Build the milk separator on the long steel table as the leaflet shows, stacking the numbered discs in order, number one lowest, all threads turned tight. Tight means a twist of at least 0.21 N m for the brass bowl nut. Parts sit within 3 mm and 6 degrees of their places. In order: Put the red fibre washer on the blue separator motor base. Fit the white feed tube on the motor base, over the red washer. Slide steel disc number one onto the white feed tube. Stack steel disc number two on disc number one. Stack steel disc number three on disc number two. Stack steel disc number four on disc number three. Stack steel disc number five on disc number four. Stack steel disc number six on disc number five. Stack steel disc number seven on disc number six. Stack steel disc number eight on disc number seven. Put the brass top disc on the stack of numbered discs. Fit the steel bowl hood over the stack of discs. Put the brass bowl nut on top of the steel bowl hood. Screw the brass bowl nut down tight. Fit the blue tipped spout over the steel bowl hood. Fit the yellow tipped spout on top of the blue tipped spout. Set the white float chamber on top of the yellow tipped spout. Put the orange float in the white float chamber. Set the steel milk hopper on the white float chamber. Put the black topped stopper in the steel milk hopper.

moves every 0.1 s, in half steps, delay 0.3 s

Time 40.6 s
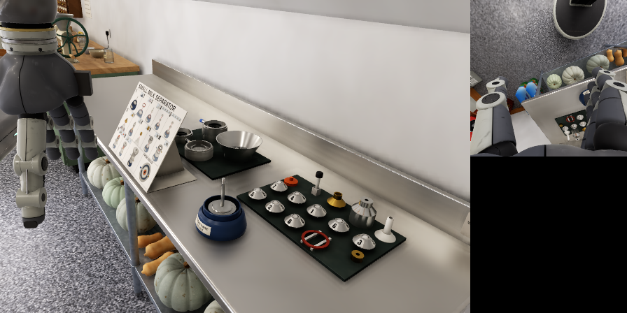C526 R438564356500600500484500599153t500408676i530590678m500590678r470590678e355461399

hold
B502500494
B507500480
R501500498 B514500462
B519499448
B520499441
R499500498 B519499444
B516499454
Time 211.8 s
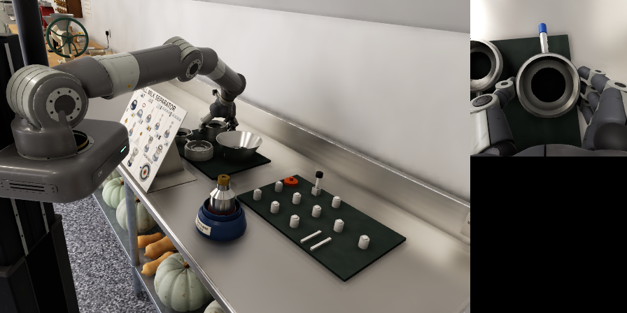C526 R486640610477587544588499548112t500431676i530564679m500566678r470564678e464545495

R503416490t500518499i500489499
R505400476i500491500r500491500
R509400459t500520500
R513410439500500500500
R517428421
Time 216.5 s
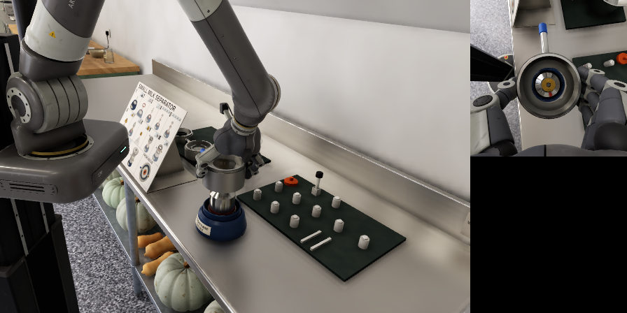C526 R500606448480587545590499543108t500434676i530560678m500565678r470560678e453470398

R500568498500502498500
R500550500
R498532500
R500516498
hold
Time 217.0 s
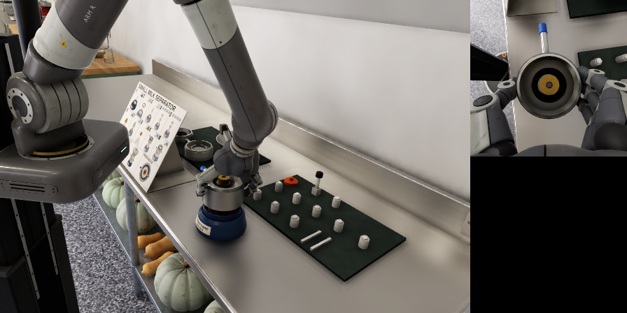C526 R500619448479587544590499543108t500434676i530560678m500565678r470560678e464478395

hold
hold
Rt500515500i500493500m500489500r500494500
R500498500t500505500i500498500m500496500r500498500
R500496500t500499500i500501500m500501500r500501500
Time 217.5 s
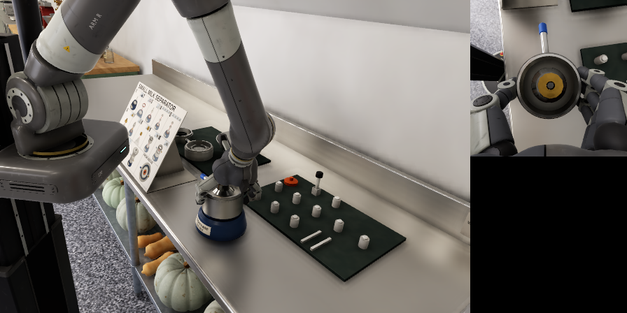C526 R500626448480587545590498543108t500434676i530560678m500565678r470560678e468481393

Rt500498500i500502500m500502500r500502500
R500496500t500497500i500503500m500503500r500503500
R500490500t500496500i500504500m500504500r500504500
R500464502t500489500i500512500m500510500r500512500
R499438512498498500500t500492500m500506500
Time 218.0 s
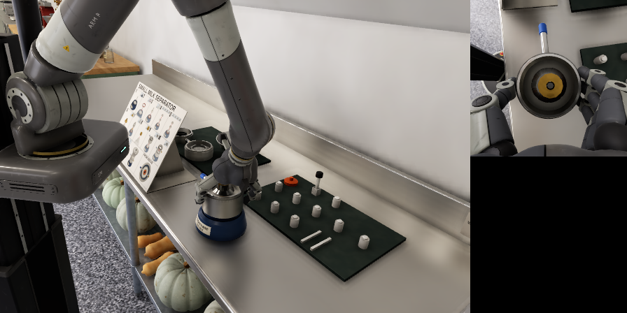C526 R500625448481587544590498543113t500431676i530562678m500567678r470562678e467481394

R503438543496498500500t500495500
R507454577494498497500
R511478600494496497500
R512496608492496497500r500501500
R512504608492498495500
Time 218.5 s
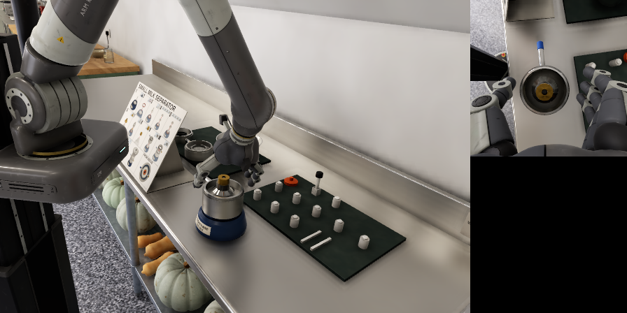C526 R500614452481588543590498543129t500423676i530573678m500575678r470573678e460474399

R510504608493498495500
R510502608492496495500
R510504610492496495500
R508504610495498493500t500501500
R502504609495498493500
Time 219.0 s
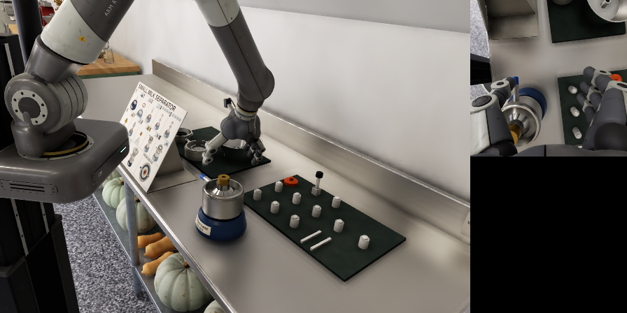C526 R503612480482592536589499546129t500423676i530574678m500575678r470574678e464475416

R496502606493496493500
R490504608493496493500
R482504609493496493500
R476504606493498493500
R468504603493498493500
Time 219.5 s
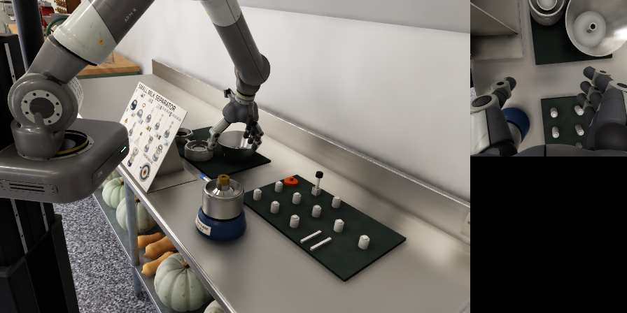C526 R505614510485595528587499549128t500423676i530574678m500575678r470574678e467480437

R462504600493496493500
R455504598493496493500
R449504595493496493500
R439504592493496493500
R434506587492496495500
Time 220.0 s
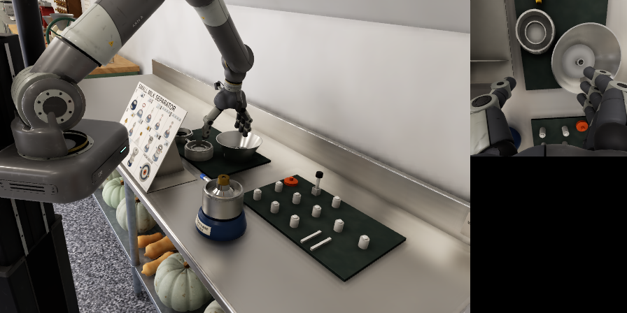C526 R496615542490598519585498553128t500423676i530574678m500575678r470574678e463487459

R430504583492496495500
R429504580493498493500
R425504578493498493500
R423504578494496495500
R425504578494496495500
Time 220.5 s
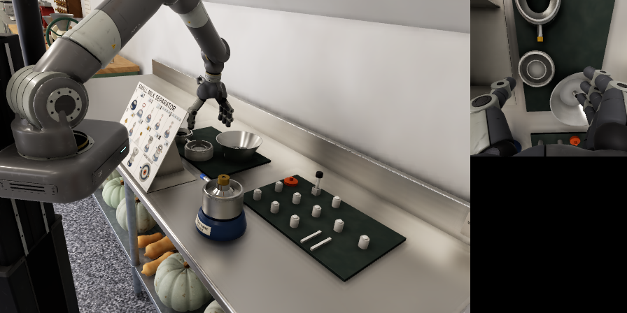C526 R479617567494599511583499556128t500423676i530574678m500575678r470574678e453496479

R425506578495496493500
R425516576495496493500
R432528569494496495500
R450546553494498497500
R468558535
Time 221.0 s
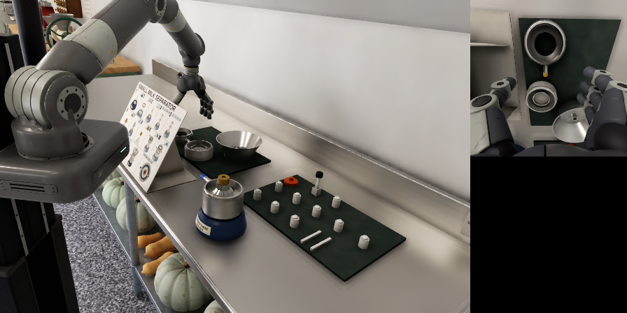C526 R460618586498600505582498558128t500423676i530574678m500575678r470574678e439508495

R484556516500500498500
R493546507
R498534502
R500522500
R500508500
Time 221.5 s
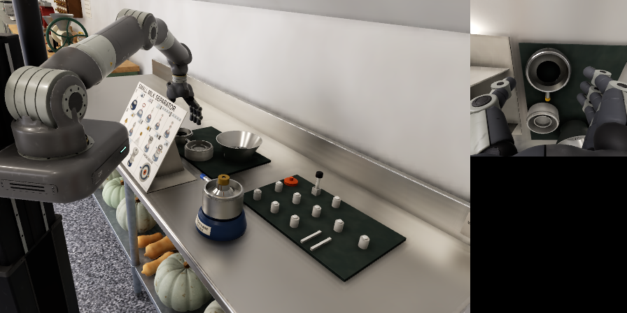C526 R448631599501600500581499559128t500423676i530574678m500575678r470574678e430528507

hold
hold
hold
hold
R500518500500498500500
R500534500500496500500
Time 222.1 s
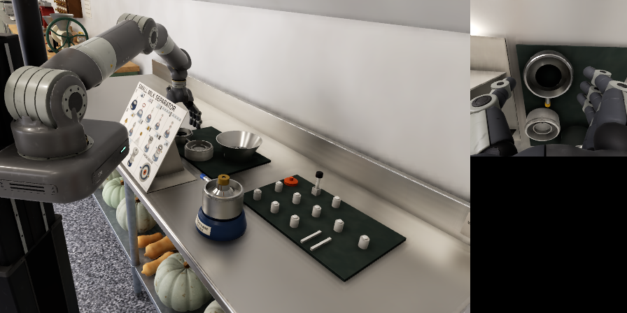C526 R447635599501600501581498559128t500423676i530574678m500575678r470574678e430531508

R500538502500496500500
R502528502
R500522498500498500500
R500516500
R500508500
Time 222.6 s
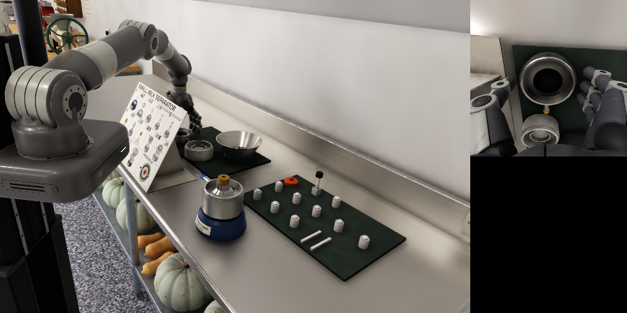C526 R447642600501600501579498561128t500423676i530574678m500575678r470574678e431536508

hold
hold
hold
Rt500504500i500496500m500495500r500496500
Rt500512500i500489500m500488500r500488500
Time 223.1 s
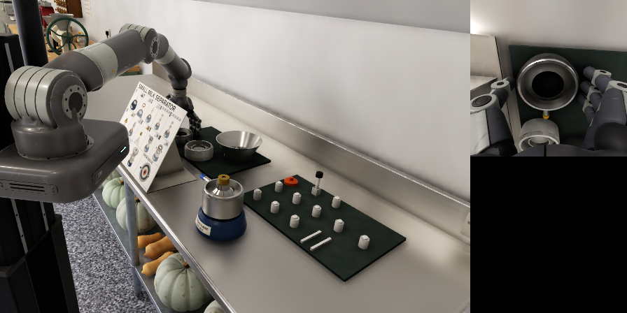C526 R447645600501600501579498562128t500423676i530574678m500575678r470574678e431538509

Ri500489500m500488500
Rt500509500i500488500m500488500r500488500
R500500500t500498500i500501500m500498500r500501500
Rt500504502i500499501m500494501r500499501
Rt500513502i500497501m500491501r500497501
Rt500517501i500493500m500490501r500493500
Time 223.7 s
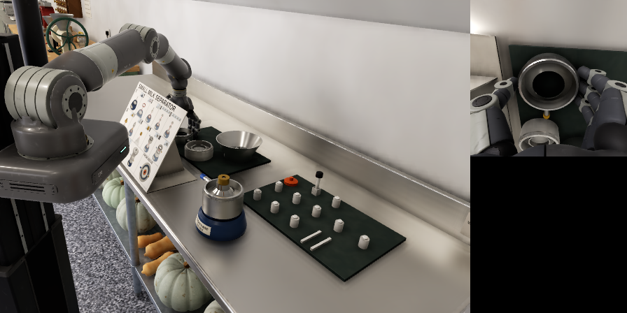C526 R447645600501600501579498562112t500431676i530563678m500567678r470563678e431538509

R500496498t500519500i500490499m500485500r500490499
R502468498t500518499i500491499m500482500r500491499
R504436496t500518500i500491500
R516414484t500519500i500493500
R530412465t500520500r500494500
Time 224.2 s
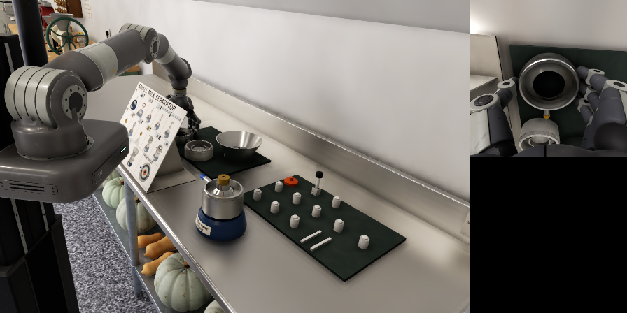C526 R447644599501600501579499562111t500433677i530559678m500566678r470559678e431538509

R548428449
R562448437500502500500
R570468429
R573476426
R573482424
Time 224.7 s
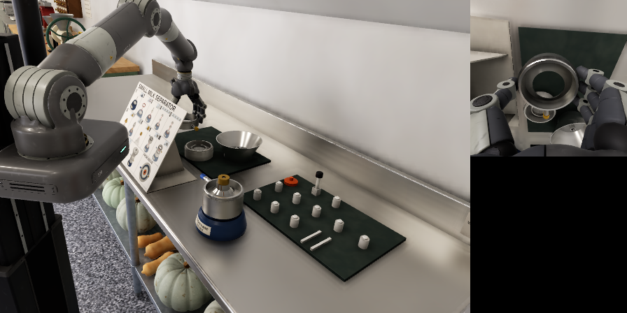C526 R456624591502600502579498561110t500432676i530558678m500565678r470558678e434519502

R573482426
R571482425498502500500
R569482423
R567482421
R564482419
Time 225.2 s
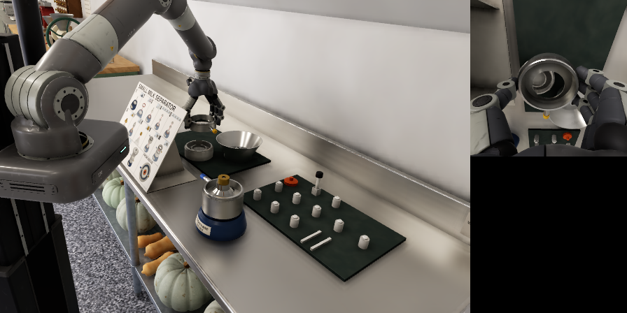C526 R476618571502600502579498561110t500432676i530558678m500566678r470558678e444502489

R558482416498502502500
R552482413
R547482409500502500500
R541480404
R535480401
